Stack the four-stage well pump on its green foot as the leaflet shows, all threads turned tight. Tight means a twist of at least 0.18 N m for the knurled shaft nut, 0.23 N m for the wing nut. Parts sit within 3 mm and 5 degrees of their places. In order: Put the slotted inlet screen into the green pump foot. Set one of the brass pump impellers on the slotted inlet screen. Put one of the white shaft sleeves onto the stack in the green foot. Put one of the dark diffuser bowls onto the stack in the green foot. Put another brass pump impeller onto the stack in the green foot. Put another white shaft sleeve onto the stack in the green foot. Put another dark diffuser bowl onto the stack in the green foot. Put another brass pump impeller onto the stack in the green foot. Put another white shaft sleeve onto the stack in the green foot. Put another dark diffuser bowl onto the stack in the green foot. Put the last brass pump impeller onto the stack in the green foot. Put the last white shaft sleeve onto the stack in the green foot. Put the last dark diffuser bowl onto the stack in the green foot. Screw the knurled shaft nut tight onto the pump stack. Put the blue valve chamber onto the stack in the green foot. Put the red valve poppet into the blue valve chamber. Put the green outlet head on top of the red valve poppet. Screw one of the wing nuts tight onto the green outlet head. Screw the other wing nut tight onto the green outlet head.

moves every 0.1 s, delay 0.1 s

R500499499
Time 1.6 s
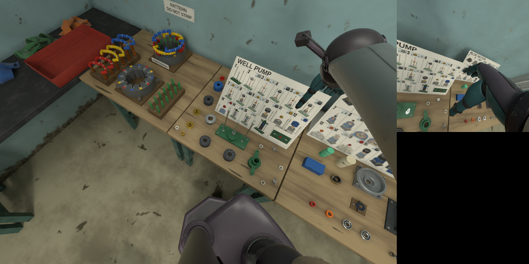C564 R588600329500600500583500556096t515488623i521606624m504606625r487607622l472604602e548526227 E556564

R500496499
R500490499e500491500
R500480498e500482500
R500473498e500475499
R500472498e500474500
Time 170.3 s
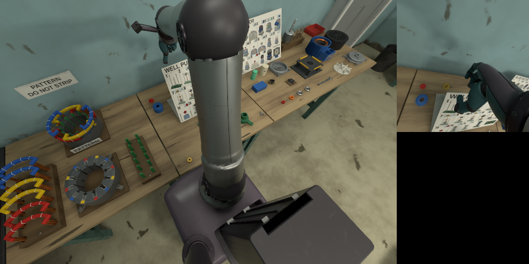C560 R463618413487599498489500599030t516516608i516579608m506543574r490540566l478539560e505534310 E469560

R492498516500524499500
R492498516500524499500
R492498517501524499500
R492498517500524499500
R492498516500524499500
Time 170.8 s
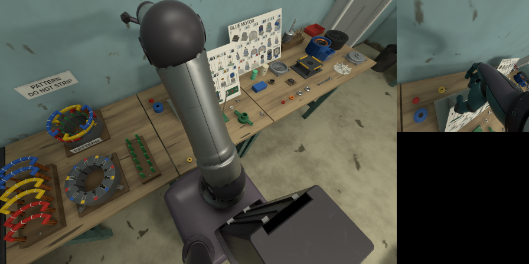C560 R459618421489599503526500597030t516516608i516579608m506543574r490540566l478539560e490539312 E469560

R493498516500524499500
R493500516500524499500
R493505516499524499500
R495520515499523499500
R496538512499521499500
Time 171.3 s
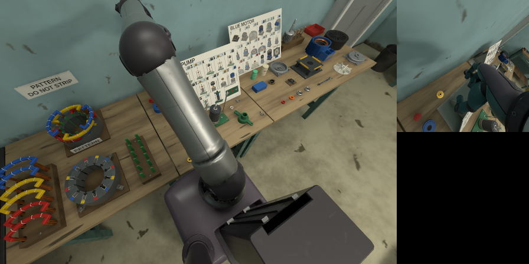C560 R456618428492600506559500581030t516516608i516579608m506543574r490540566l478539560e477550319 E469560

R500554508500516499500
R502563503500512500500
R505567501501509500500
R505568499500508500500
R505568500500507500500
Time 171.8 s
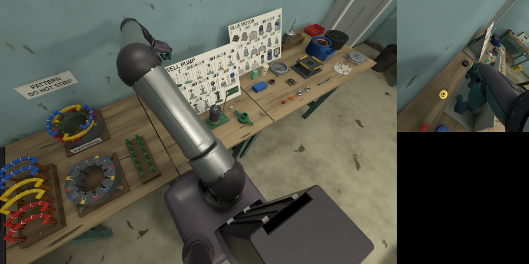C560 R455637432494600506576500565030t516516608i516579608m506543574r490540566l478539560e468565328 E469560

R506567500500507500500
R507565500
R508561499500504500500
R508556498
R508550498
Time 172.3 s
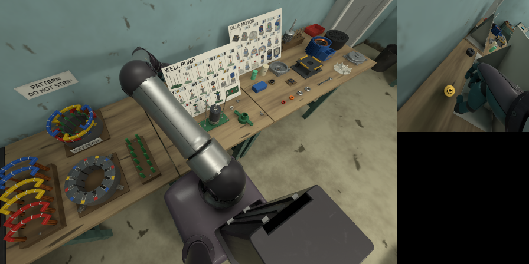C560 R457670432496600507583500556030t516516608i516579608m506543574r490540566l478539560e462580334 E469560

R507541499
R506530499
R504517499
hold
hold
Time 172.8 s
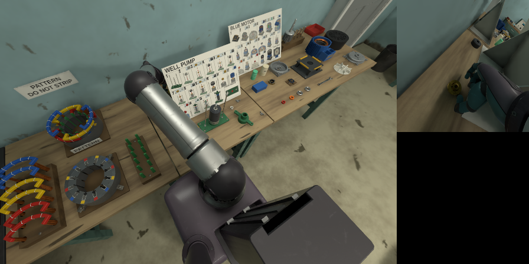C560 R460688431496600507583500555030t516516608i516579608m506543574r490540566l478539560e460590337 E469560

hold
hold
hold
R501499500
hold
hold
R502499500
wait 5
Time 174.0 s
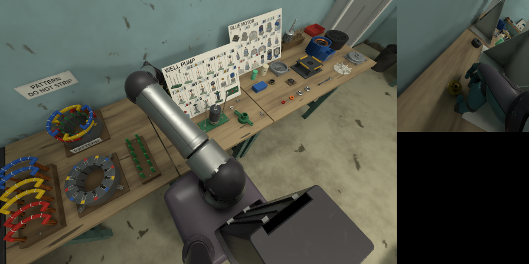C560 R460688432496600507583500555030t516516608i516579608m506543574r490540566l478539560e460590337 E469560

hold
R500500499502505502500
R499501499503509502500
R499502499504512503500
R499504500504513502500
R499509501504512502500
R497515504503509501500
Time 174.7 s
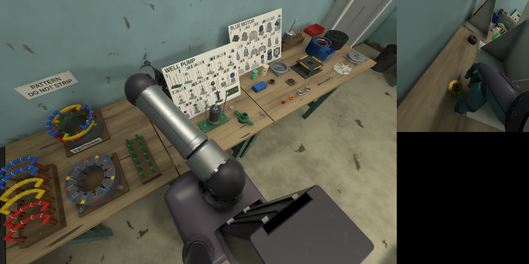C560 R460689432494599512590500544030t516516608i516579608m506543574r490540566l478539560e459593337 E469560

R498519504502505501500
R500518503
R501512501
hold
R501501500t500499500
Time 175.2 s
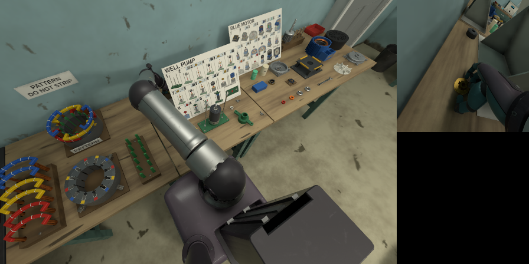C560 R458696433494599515593500537030t516516608i516579608m506543574r490540566l478539560e459600339 E469560

hold
hold
Rt501503499i501495499
Rt501504499
hold
Rt501505500i501495500
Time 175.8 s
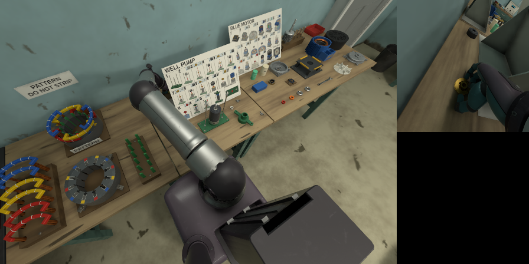C560 R458696433494599515593500537026t516518606i517575607m506543574r490540566l478539560e459601339 E469560

Rt500501500i500499500
Rt500504500i500496499m500500498r500500498l501500498
Rt500507499i500494498m500500497r500500497l501500497
Ri501493497m500500497
Ri501493498m500500497r500500497l501500497
Rt501504499i501496499m500500497r500500497
Rt500503499i500497500m500500497l500500498
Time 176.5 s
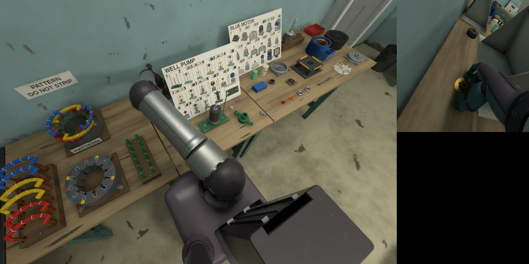C560 R458696433494599515593500537023t516520607i517573607m506544570r490540562l479539556e459601339 E469560

Rm500500497r500500497l500500498
R501496499t500503499m500500497r500501498l500501498
R500482499500499500500r500501498
R499465499500496500500
R498447499500490500500e504455489
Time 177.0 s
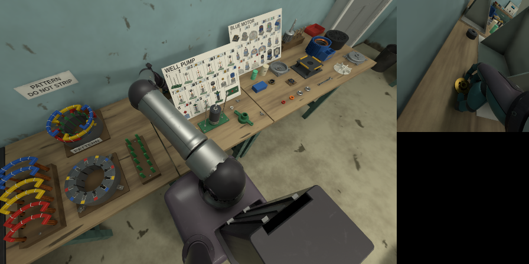C560 R458693433494599515593500538023t516520606i516574608m506544566r490541559l479540553e459600339 E469560

R497438497500485500500m500501499r499501499l500501499
R496432497500484500500i501496498
R495431497500485500500t500504499i501495498m500501499
R496431498500487500500t500505499i501494498m500500499r500501499l500500499
R497431499500488500500t500504499i501495499m500500498r500501498
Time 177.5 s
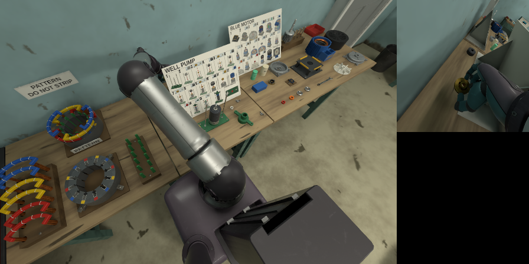C560 R456666433491599514583500556024t516520606i517573607m506545565r490541558l478541553e461578332 E469560

R498431499500490500500t500503499i500496499m500500499r500501499
R498431499500491500500
R498431499500491500500m500500501r500500501l501500501
R499431499500490500500
R502433497499488500500
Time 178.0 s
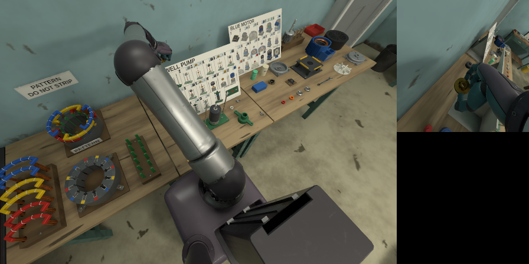C560 R454635432489599512573500568024t516520606i516573607m506545564r490542557l478541552e469560325 E469560

R505438495500485500500
R510454491500481500500
R515471488500478500500
R519487485500477500500
R520495485500477500500
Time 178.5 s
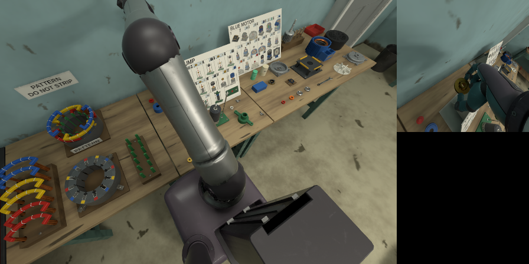C560 R458614429486599508552500585024t516520606i516573607m506545564r490542558l479541553e480547318 E469560

R520499484500476500500m500500501
R520499484500476500500
R521499484500476500500
R521499484500477500500t500504499
R520499484500477501500t500503499
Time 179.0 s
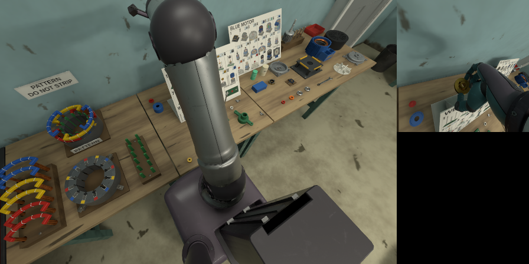C560 R466614422485599503518500598024t516520606i516573607m506545565r490542558l479541553e495537312 E469560

R520499484500477501500t500504499m500500499
R520499484500476500500t500503499
R520499484501476500500t500504499i501495499r500500499l500500499
R520499484500476500500t500503499i501496499
R520499484500476500500t500504499
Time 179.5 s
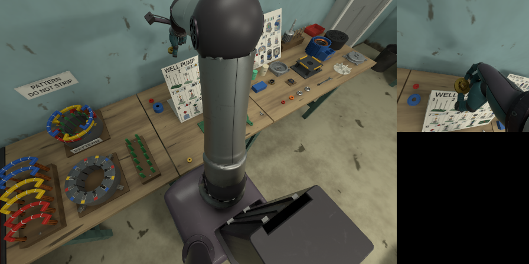C560 R474614415484599498482499598024t516520606i517573608m506545564r490542557l478541552e511533309 E469560

R520499484500476500500t500505499i501495499m500500499r500501499
R520499484500476500500i501494498
R520500484500476500500t500506498i500493498l500501499
R519500484500476501500i500494498
R519500484500476501500i501493498
